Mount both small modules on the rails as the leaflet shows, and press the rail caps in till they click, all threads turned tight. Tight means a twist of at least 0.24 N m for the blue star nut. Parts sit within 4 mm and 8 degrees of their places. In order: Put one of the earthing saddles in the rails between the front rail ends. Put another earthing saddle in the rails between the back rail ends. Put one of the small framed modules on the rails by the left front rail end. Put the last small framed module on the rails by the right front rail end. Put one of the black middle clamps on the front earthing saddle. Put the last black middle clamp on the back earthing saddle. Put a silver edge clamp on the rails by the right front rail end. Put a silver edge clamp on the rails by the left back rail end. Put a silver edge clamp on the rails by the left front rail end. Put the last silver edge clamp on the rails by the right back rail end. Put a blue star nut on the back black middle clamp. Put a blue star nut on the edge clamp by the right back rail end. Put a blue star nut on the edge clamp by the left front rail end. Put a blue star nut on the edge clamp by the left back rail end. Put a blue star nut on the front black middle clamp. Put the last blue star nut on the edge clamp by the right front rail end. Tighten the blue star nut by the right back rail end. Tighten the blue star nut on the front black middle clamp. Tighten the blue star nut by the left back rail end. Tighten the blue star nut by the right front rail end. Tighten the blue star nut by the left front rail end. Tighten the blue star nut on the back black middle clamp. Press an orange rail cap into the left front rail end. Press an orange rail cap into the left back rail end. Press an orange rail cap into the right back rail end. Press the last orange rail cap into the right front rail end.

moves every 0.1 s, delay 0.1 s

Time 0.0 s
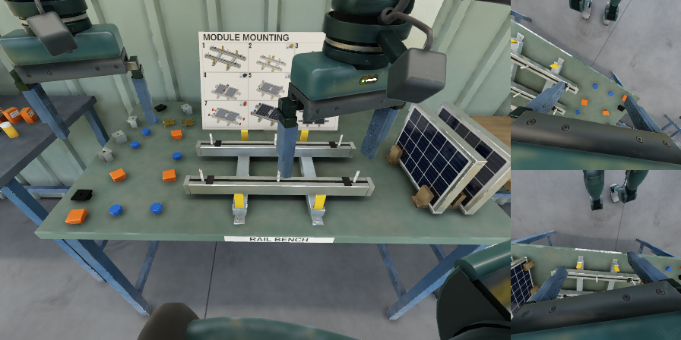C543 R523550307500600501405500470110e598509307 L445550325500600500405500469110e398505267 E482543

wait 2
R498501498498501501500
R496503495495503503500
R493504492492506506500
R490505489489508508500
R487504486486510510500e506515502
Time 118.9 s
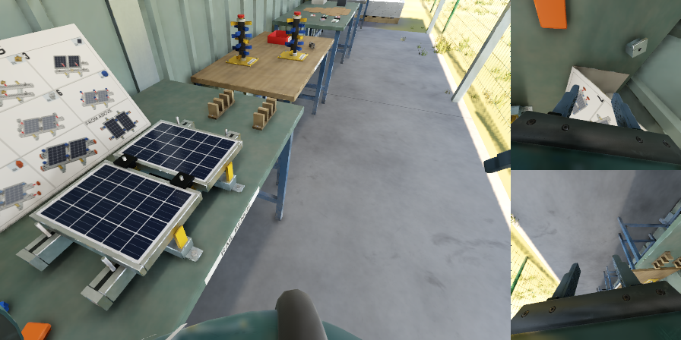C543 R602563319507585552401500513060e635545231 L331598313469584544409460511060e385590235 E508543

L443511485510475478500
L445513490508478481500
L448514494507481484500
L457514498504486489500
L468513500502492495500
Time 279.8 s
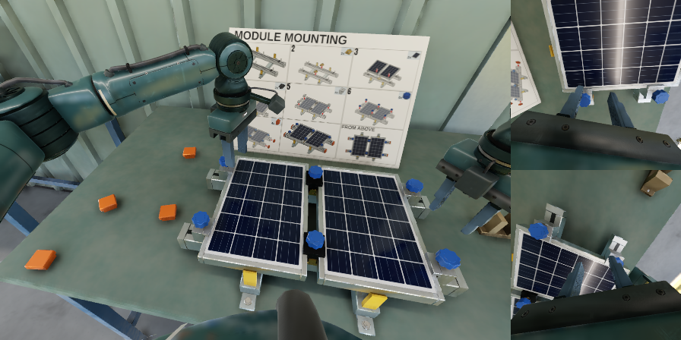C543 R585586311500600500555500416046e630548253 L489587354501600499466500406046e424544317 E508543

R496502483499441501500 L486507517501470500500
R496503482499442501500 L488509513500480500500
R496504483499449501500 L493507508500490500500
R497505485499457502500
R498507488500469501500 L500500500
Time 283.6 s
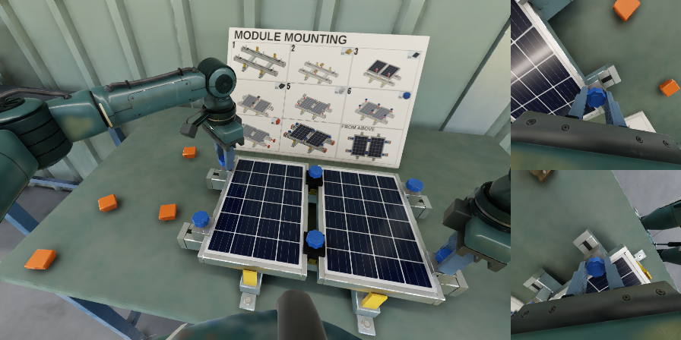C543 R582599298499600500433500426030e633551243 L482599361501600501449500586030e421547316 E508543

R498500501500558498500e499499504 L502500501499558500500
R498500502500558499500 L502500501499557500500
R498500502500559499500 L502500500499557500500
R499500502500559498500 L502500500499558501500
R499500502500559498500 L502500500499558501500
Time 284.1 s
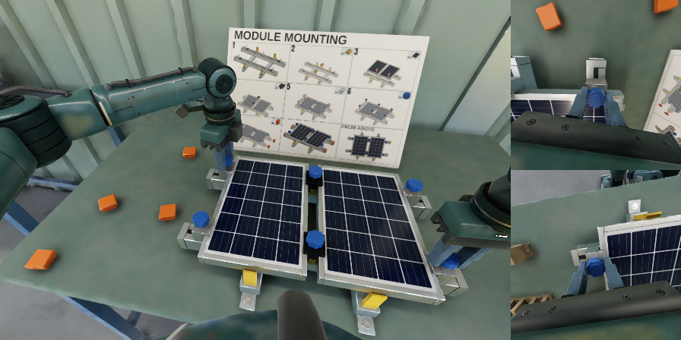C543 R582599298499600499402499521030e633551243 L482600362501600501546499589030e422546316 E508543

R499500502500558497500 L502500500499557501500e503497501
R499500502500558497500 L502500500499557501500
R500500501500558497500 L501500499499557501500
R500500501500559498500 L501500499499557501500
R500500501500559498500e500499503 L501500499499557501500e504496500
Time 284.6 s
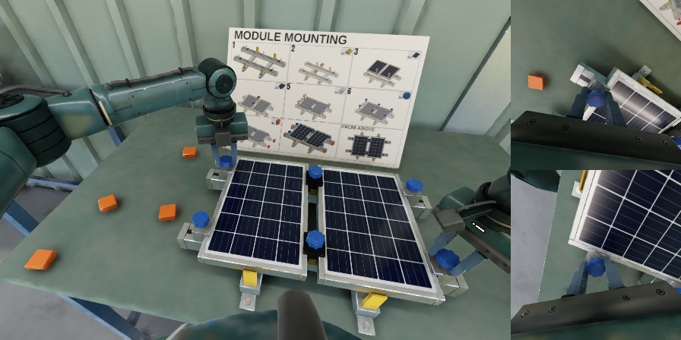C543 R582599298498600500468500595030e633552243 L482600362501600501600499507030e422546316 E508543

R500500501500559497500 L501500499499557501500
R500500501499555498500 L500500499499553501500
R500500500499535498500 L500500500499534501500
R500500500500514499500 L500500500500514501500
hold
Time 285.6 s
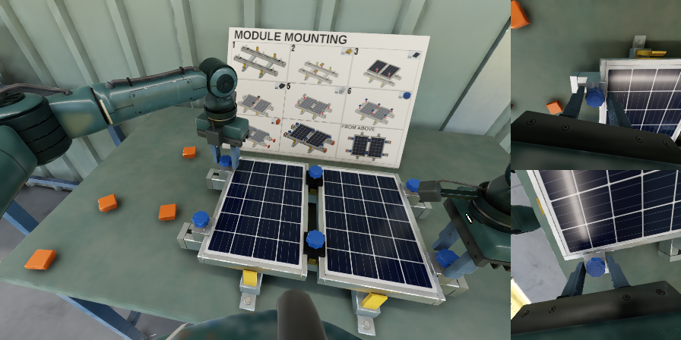C543 R582599298500600500508500600041e632552243 L483600362501600500596499471041e422546316 E508543

R500500500500439501500 L500501500500439500500e500501500
R500499500500439501500 L499500500501438500500
R500500500499438501500 L499500500501438501500
R500500500499438501500e501496500 L500500500500438500500
R500500500499438501500 L500500500500438500500
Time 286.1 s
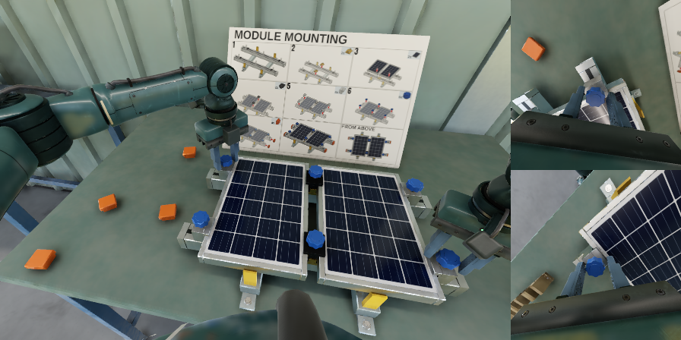C543 R582599298500600500414500551041e633552243 L483600362500600501569500572041e422546316 E508543

R500499500500439501500 L500500500500439500500e500499500
R500500500500439501500 L500500500500439500500
R500500500500438501500 L500500500501438500500
R500500500499438501500 L500500500501438500500
R500500500499438501500 L500500500500438500500e499500499
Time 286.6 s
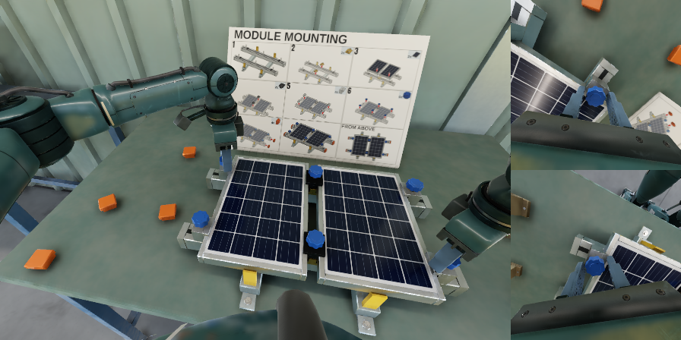C543 R582599298500600500416500446041e633551243 L482599362500600501466499594041e422546316 E508543

R500500500499439501500 L500500500500439500500
R500500500500439501500 L500500500500439500500
R500501500500439502500 L500501499500439500500
R500500500500438502500 L500500500501438500500e501500501
R500500500499438501500e500496502 L500500500501438500500
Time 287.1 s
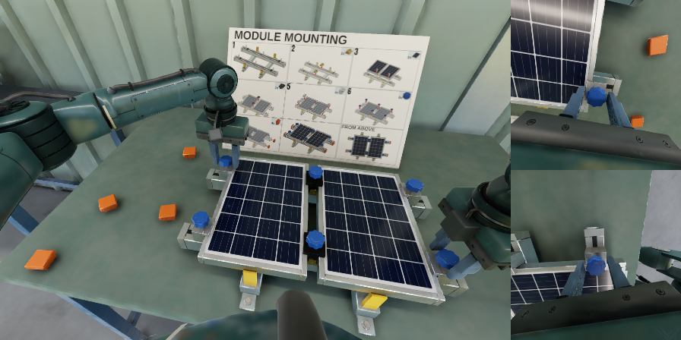C543 R582599298499600500510500400041e633551243 L482600362500600500401500513041e422548316 E508543

R500500500500438501500 L500500500501438500500
R500500501500439501500 L500500500500439500500
R500500500500439501500 L500500500500439500500
R500500500500438501500 L500500500500438500500e500500500
R500500500500438501500 L500500500501438500500
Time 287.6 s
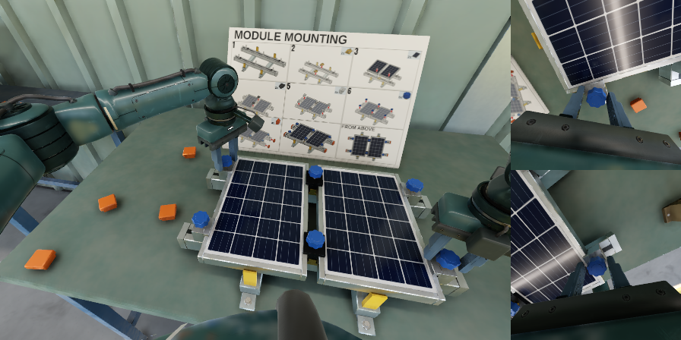C543 R582599299500600500593500464041e633550243 L482600361500600500444500417041e423549316 E508543

R500500500499439501500 L500499500501438500500
R500500500499443501460 L500500500501443500460
R500500500500463501500 L500500500500463500500
R500500500500485501500 L500501500500485500500
hold
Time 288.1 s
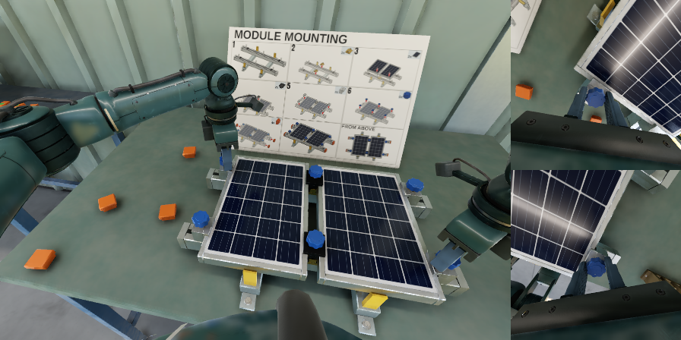C543 R582599299500600500587500549031e633550243 L482599361500600500529500404032e423550316 E508543

R500500499500504500500 L500500500500504500500
R500500499500525500500 L500500500500525500500
R500500499500547499500e500497500 L500500500500548500500e498494500
R499500499500559499500 L500500500499559500500
R499500499500562499500 L500500500499561500500
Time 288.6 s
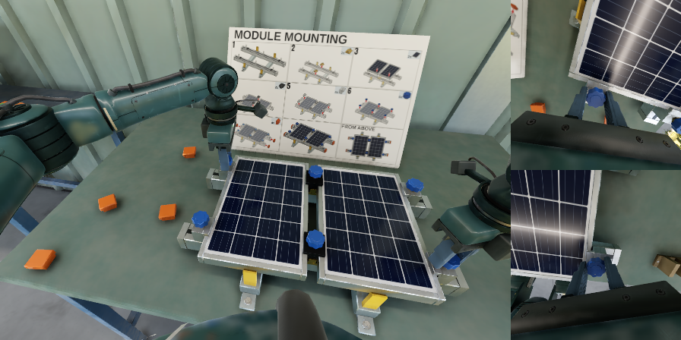C543 R582599299499600500600501508031e633550243 L482600361500600501485501401031e422549316 E508543

R499500499500563498500 L500500501499562500500
R499500499500563498500 L500500501499562500500
R498500500500563498500 L500500501499562500500e501495501
R498500500500562498500 L500500501499561500500
R498500500500562498500 L501500501499561500500
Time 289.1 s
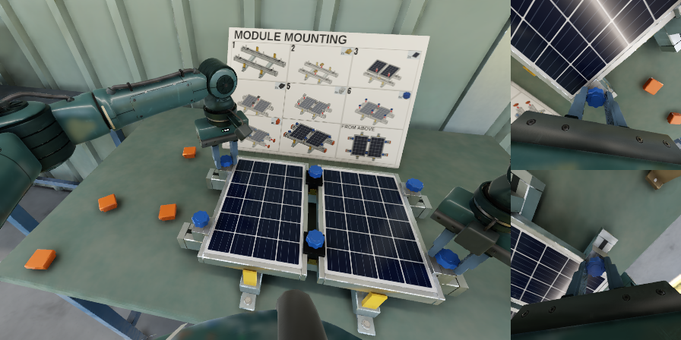C543 R582599299499600500552501415030e633551243 L482600361500600501405501469031e422548316 E508543

R498500500500562498500e499499503 L501500501499562500500
R498500500499562498500 L501500501499562501500
R498500500499563499500 L501500501500562500500
R498500501500563499500 L501500501500562500500e501494501
R498500501500563499500 L501500501500562500500
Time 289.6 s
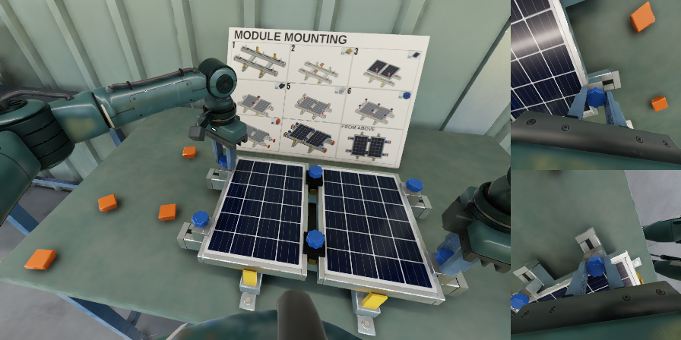C543 R582599298499600500447500415030e633551243 L482600361500600500429500571031e422548316 E508543

R498500501500562499500 L502500501500562500500
R498500501500563499500e500500501 L502500501500562500500
R499500501500562499500 L502500501499562500500
R499500501500562498500 L502500500499562500500
R499500501500563498500 L502499500499562499500
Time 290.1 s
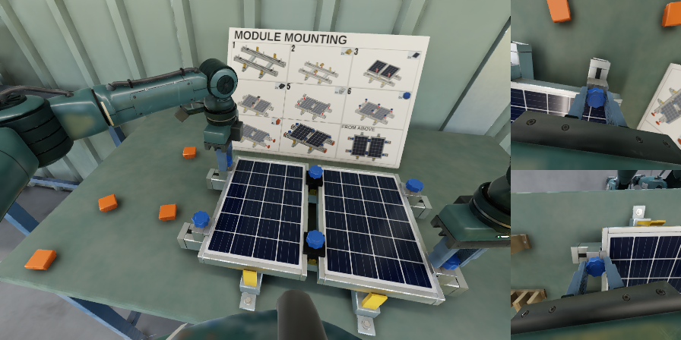C543 R582599298499600500400499509030e633551243 L482600362500600500532500595031e422546316 E508543

R499499501500563498500 L502499500499561499500e500498500
R499499501500563497500 L502499500499562500500
R499499501500562497500 L501499500499562500500
R499499501500562497500 L501499500499562500500e500497500
R499499501500562497500e501499502 L501499500499561500500
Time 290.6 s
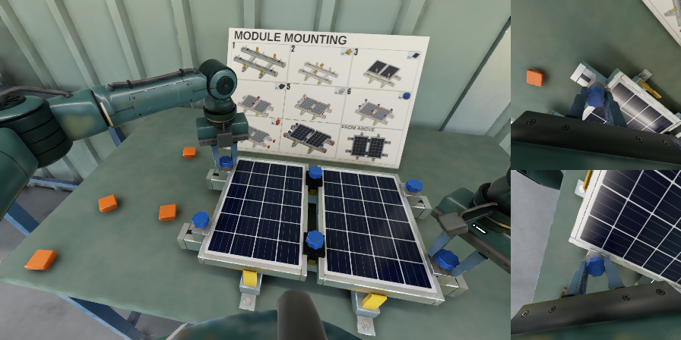C543 R582600298498600500463499593030e632552242 L482600362500600501599499514031e422546316 E508543

R499499501500563497500 L501499500499562500500
R499499501500559498500 L501499500499558501500
R499499501499538499500 L501499500500537500500
R499499500499515499500 L500499500500515500500
hold
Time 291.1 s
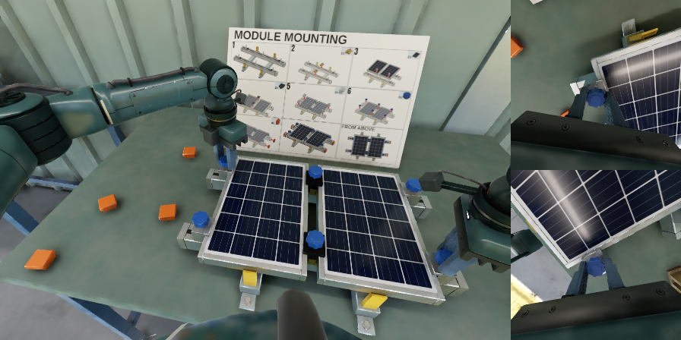C543 R582599298499600500548500588030e632552243 L482600362500600500574500433031e422545316 E508543

hold
R500500500500500500500
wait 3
R499499500499476500511 L500499500500475500510
R499499500499452501500 L500499500501450500500
R499499500499440501500 L500500500501439500500
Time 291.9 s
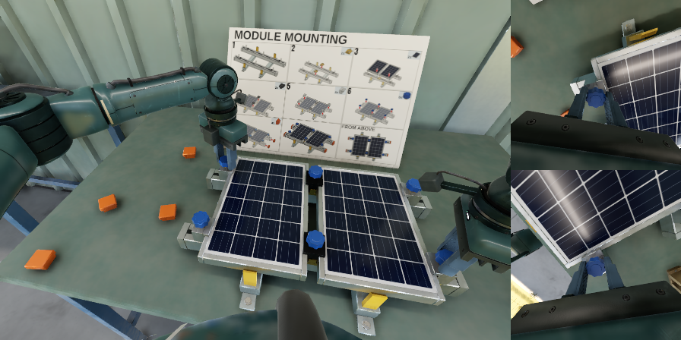C543 R582599298499600500539500592032e632552243 L482600362500600500581500441036e422545316 E508543

R500500500500439501500 L499501500500439500500e500501500
R500500500500438501500 L500501499500438500500
R501500500500438501500 L500500500500438500500
R500500500499439501500 L500500500500439500500e500500500
R500500500499439501500 L500500500500439500500
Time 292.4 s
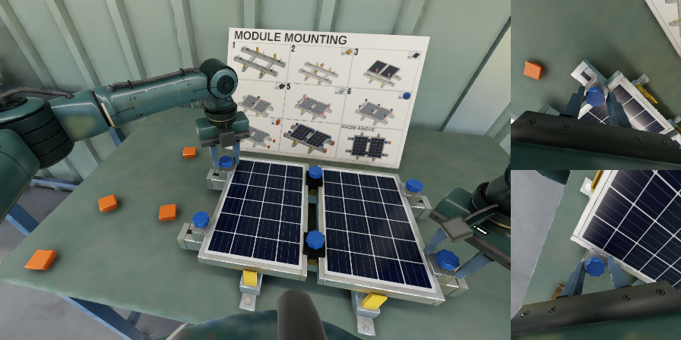C543 R582599298500600500436500576041e632552243 L483600362501600500589499546041e422547316 E508543

R500500500499438501500e501497500 L500500500500438500500
R500500500500438501500 L500500499500438500500
R500500500500439501500 L500500500501439501500
R500500500499439501500 L500500500501439501500e502501501
R501500501499438501500 L500500500500438500500
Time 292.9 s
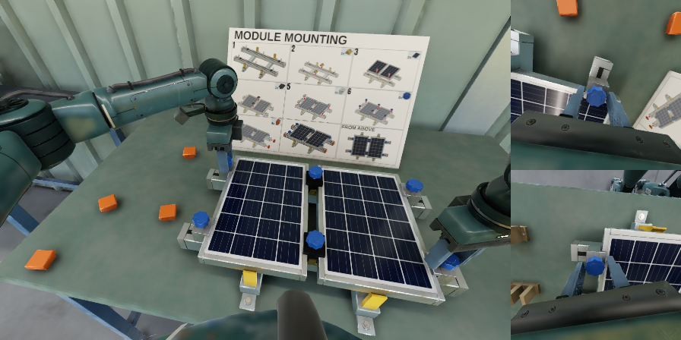C543 R582599298500600500403500477041e633552243 L482600361500600500499500600041e422548316 E508543

R500500500500438501500 L500500500500438499500
R500500500500439502500 L500500500501438500500e500500500
R500500500499439501500 L500500500501439500500
R500500500499438501500e500495502 L500500500500439500500
R499500500500438501500 L499501500500438500500
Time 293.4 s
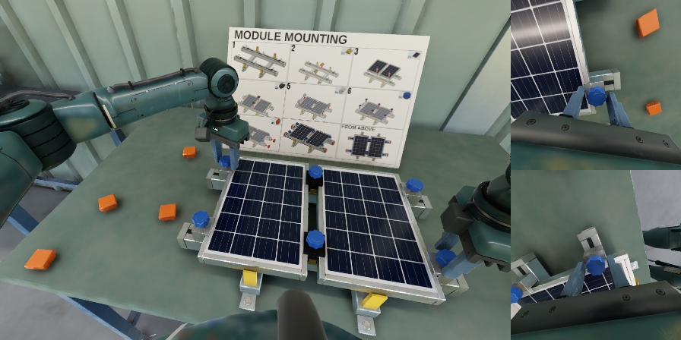C543 R582599299500600500477500403041e632552243 L483600362500600501410500544041e422548316 E508543

R500500500500439501500 L500500500500438500500
R500500500500439501500 L501500500501439500500e499501499
R500500500499438502500 L500500500501439500500
R500500500499438502500 L500500500501438500500
R500500500500439501500 L500500500500438500500
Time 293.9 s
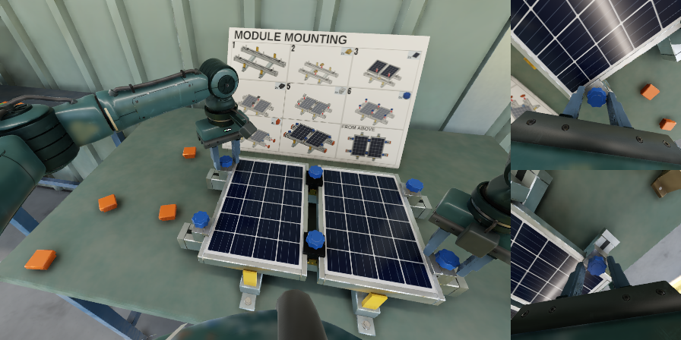C543 R582599299500600500577500436041e633551243 L483600362500600501420500440041e423549316 E508543

R500500500500439501500 L500500500500438500500e501503500
R500500500500438501500 L500500500501439500500
R500500500500442501460 L500500500501443500460
R500500500500463501500 L500500500500463500500
R500500500500486501500 L500500500500485500500
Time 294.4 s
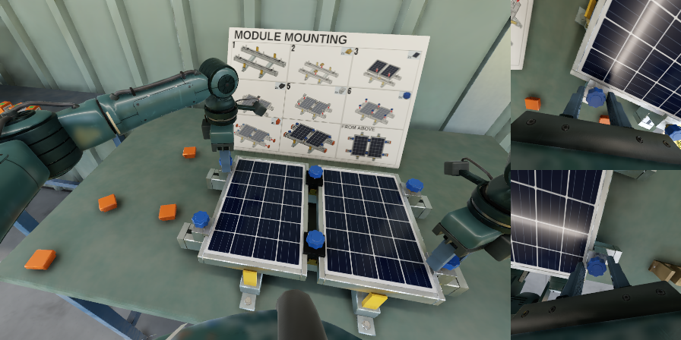C543 R582599299500600500592500538037e633551243 L482600362500600500516500401036e423552316 E508543

hold
R499500500500504500500 L500500500500504500500e499497500
R499500500500524500500 L500500500500525500500e498494500
R499500500500547500500 L500500500500547500500
R499500500500560499500 L500500500499559500500
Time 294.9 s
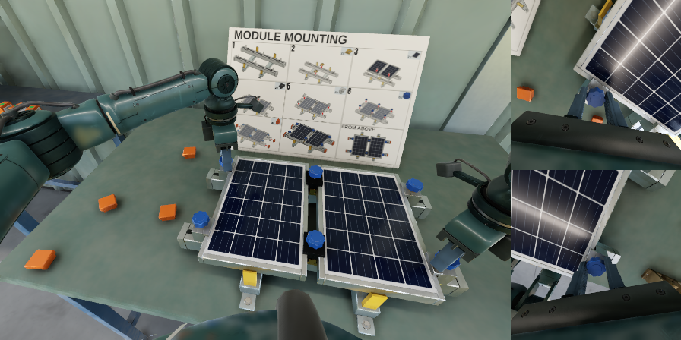C543 R582599299500600500593500538031e633551243 L482600362500600500516500401032e423551316 E508543

R499500499500562499500 L500500500499561500500
R499500499500562498500e500499501 L500500501499562500500
R499500499500562498500 L500500501499562500500
R498500500500563498500 L500500501499562500500e499494500
R498500500500563498500 L500500501499562500500
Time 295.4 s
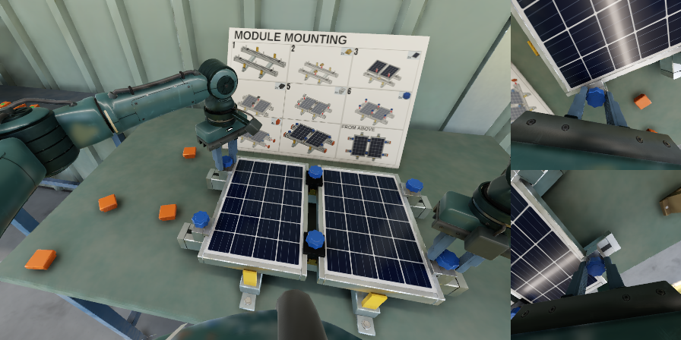C543 R582599299499600500577501436031e633551243 L482600361500600501420501440032e422550316 E508543

R499500500500562499500 L500500501499561500500
R499500500500562498500 L501500501499561501500
R499500500500562498500 L501500501499562501500e501496500
R499500501500563498500 L501500501500562500500
R499500501500563499500e500498502 L501500501500562500500
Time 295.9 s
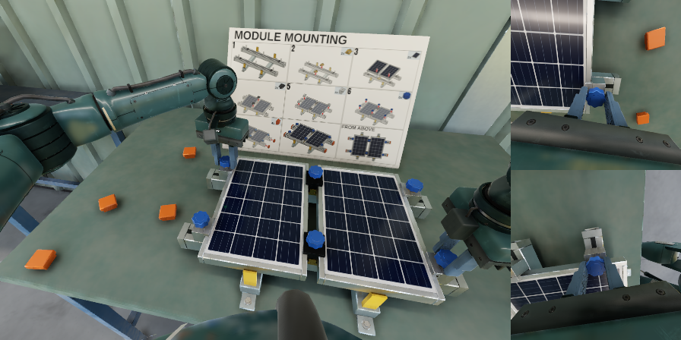C543 R582599298499600500478500403030e633552243 L482600361501600500410500544032e422549316 E508543

R499500501500562499500 L501500501500562500500
R499500501500562499500 L502500501500562500500
R499500501500563499500 L502500501499562500500e502494501
R499500501500563498500 L502500501499561500500
R499500501500562498500 L502500500499562500500
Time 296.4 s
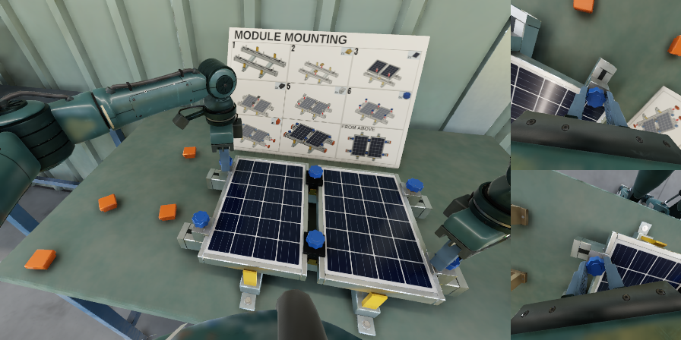C543 R582599298499600500403499476030e633551243 L482600362500600500499500600032e422547316 E508543

R499500501500562498500 L502499500499562500500
R499500501501563498500 L502499500499562500500
R499500501500563497500e500499502 L502499500499562500500e501497501
R499499501500562497500 L502499500499562500500
R499499501500562497500 L501499499499562501500
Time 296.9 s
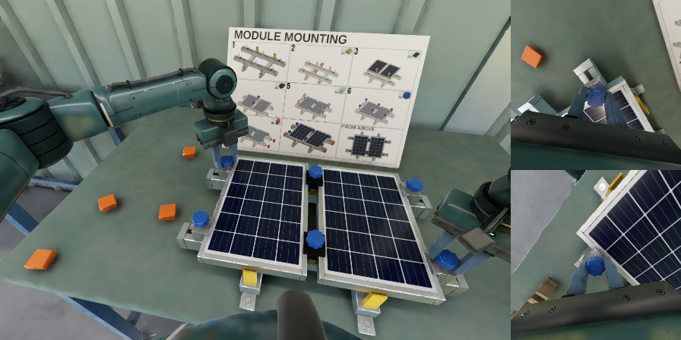C543 R582599298498600500435499576030e633552243 L482600362501600501589499546032e422546316 E508543

R499499501500563498500 L501499499499562501500
R499499501500563498500 L501499499499562501500e502496501
R499499501500559498500 L501499499499558501500
R499499501499538498500 L500499500499537501500
L500499500
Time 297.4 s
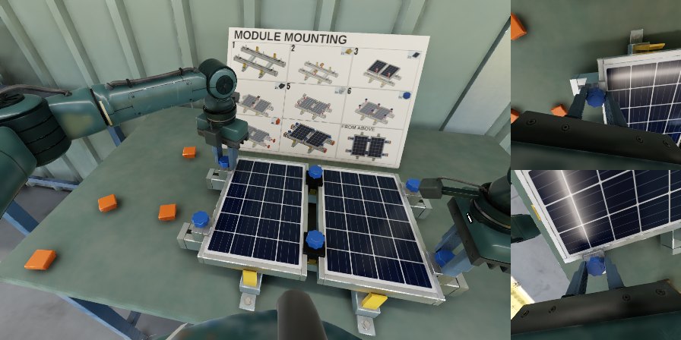C543 R582599298499600500537500593030e632553242 L482600362501600501582500442032e422546316 E508543

hold
R499499501500501500500 L500499500500500500500
hold
hold
R500500500500500500500
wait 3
R499500500500476500511 L500499500500476500510
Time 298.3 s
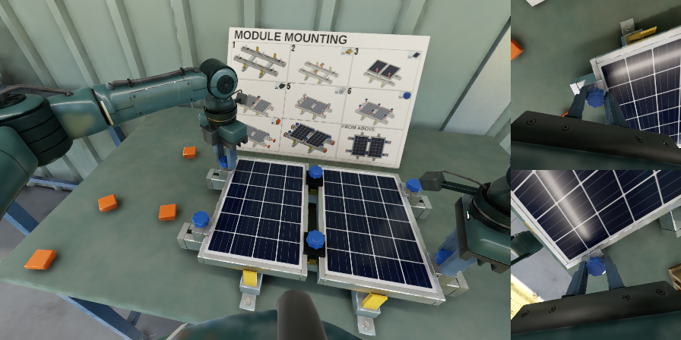C543 R582599298499600500549500587030e633553243 L482600362501600500574500432032e422546316 E508543

R499499501499451501500 L500499500500451500500
R499499501499440501500 L500499500500439500500
R500500500500439501500 L500501499500439501500e499500499
R500500500500438501500 L500501499500438501500
R500500500500439501500 L500500500501438500500
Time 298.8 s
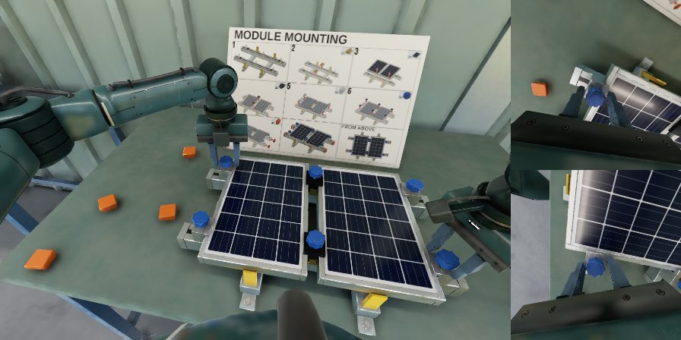C543 R582599298500600500464500593041e632553243 L483600361500600500599500514042e422546316 E508543

R500500500499439501500 L500500500501439500500
R500500500499438501500e500496500 L500500500500439500500e499500501
R500500500499438501500 L500500500500439500500
R500500500500438501500 L500500501501438500500
R500500500500439501500 L500500500500438500500
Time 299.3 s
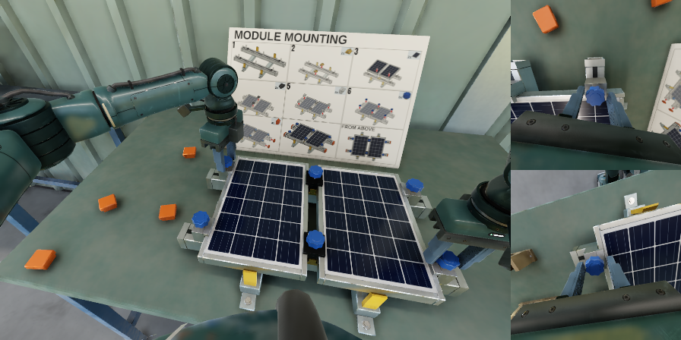C543 R582599299500600500400500510041e632552243 L482600362500600500532500595042e422547316 E508543

R500500500500439501500 L500500500500438500500e500499500
R501500500499438501500 L500500499500438500500
R500500500499438501500 L500500500501439500500
R500499500499439501500 L500500500501439500500
R500500500500439501500 L499501500500439500500
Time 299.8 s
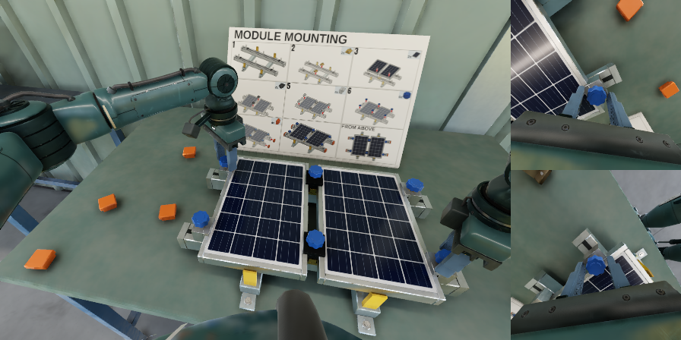C543 R582599299500600500447500415041e632552243 L483600362500600501430500571042e422548316 E508543

R500500500500438501500e501496499 L500500500500438500500e501501500
R500500500500438501500 L500500500500438500500
R500500500499439501500 L500500500501438500500
R500500500499439501500 L500500500501439500500
R500500500499438501500 L500500500500439500500e499501499
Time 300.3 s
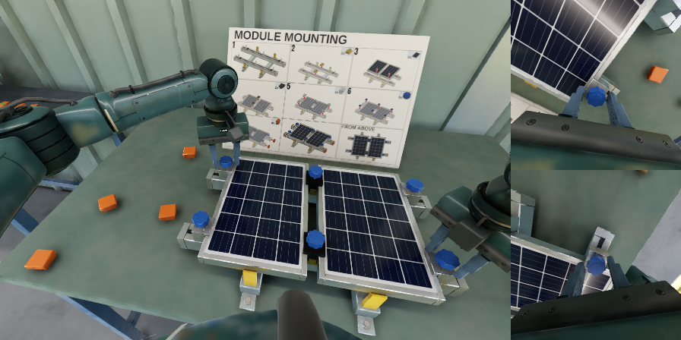C543 R582599299500600500551500414041e633551243 L482600362500600501405500469042e423550316 E508543

R500500500500438502500 L500500500500438500500
R500500500500439502500 L500500500501438500500
R500500500500439501500 L500500500501439500500
R500500500500438501500 L500500500501439500500e500501500
R500500500499442501460 L500500500500442500460
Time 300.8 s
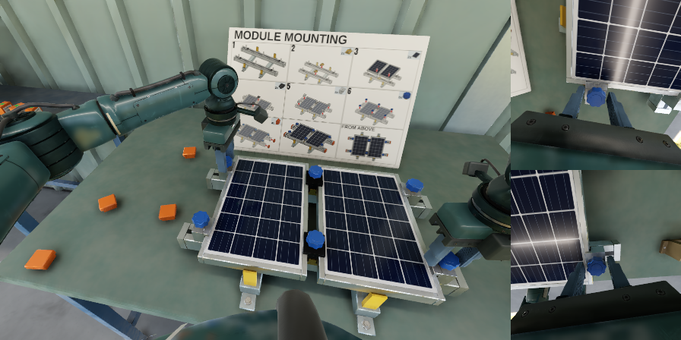C543 R582599299500600500600500508041e633551243 L482600362500600501485501401042e423552316 E508543

R500500500499463501500 L500500500500463500460
R500500500500486500500 L500500500500485500464
hold
R499500500500504500500 L500501500500504500500
R499500500500524500500e502496498 L500501500500525500500
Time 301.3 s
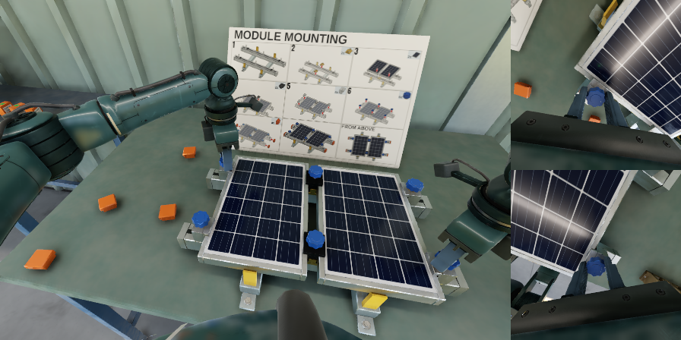C543 R582599299500600500587500549031e633551243 L482600362500600500529500404032e423552316 E508543

R499500500501547499500 L500501500500547500500
R499500500501559499500 L500501500500559500500
R499500499500562499500 L500500500499561500500
R499500499500563499500 L500500501499562500500e499495500
R498500500500562498500 L500500501499562500500
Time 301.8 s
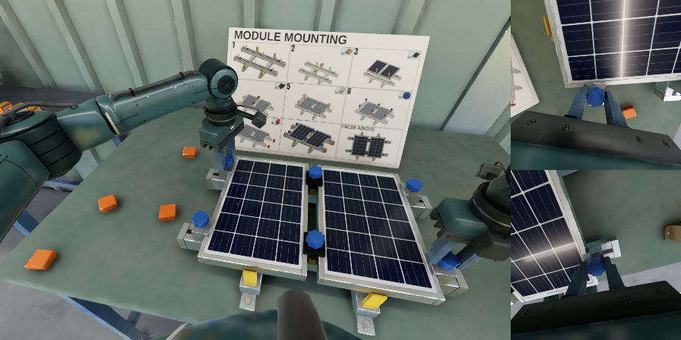C543 R582599299499600500594501465030e633551243 L482600361500600501445501417032e423552316 E508543

R498500500500562498500 L500500501499562500500
R498500500500562498500 L500500501499562500500
R498500500500563498500 L501500501499562500500e501494501
R498500500499562498500 L501500501499561501500
R498500500499562498500e499499504 L501500501499562501500
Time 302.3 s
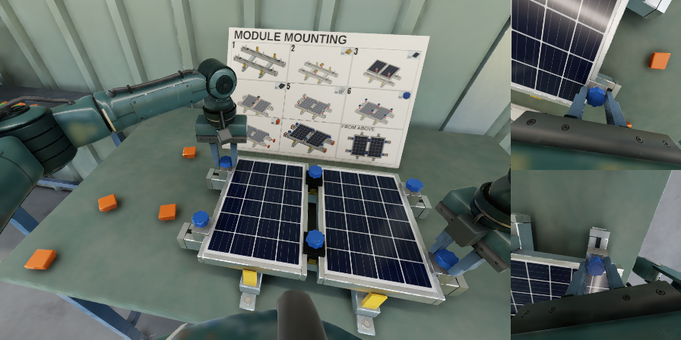C543 R582599299499600501510501401030e633552242 L482600361501600501401501512032e422550316 E508543

R498500501499563498500 L501500501499562500500
R498500501499563499500 L501500501500562500500
R498500501500562499500 L501500501500562500500
R498500501500562499500 L502500501500562500500
R498500501500562499500 L502500501499561500500e502495501
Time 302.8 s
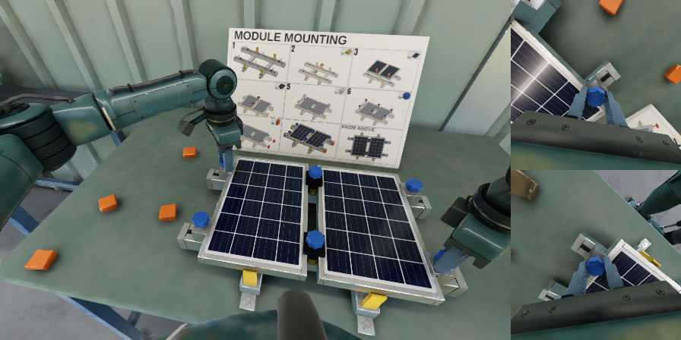C543 R582600298500600500416500446030e633552243 L482600362500600500467500594032e422549316 E508543

R498500501500563499500 L502500501499562500500
R499500501500562498500 L502500500499562500500
R499500501500562498500e499500503 L502500500499562500500
R499499501500563498500 L501500500499562500500
R499499501500563497500 L501500500499562500500e501495501
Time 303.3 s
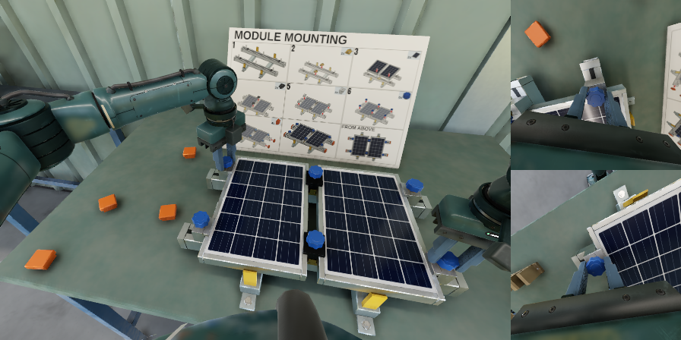C543 R582599298498600499414499551030e633553243 L482600362500600501569499572032e422547316 E508543

R499499501500562497500 L501500500499562500500
R499499501500562497500 L501499500499562501500
R499499501500563497500e499499504 L501499500499562501500
R500499501500563497500 L501499500499562501500
R499499501499558498500 L501499500499557501500
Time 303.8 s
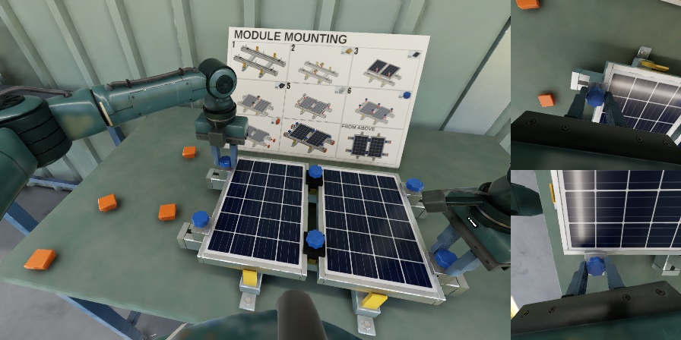C543 R582599298499600500507500600030e632553242 L482600362501600501595499470032e422546316 E508543

R499499500499538499500 L500499500499537501500
hold
R499499500 L500499500500503500500
hold
hold
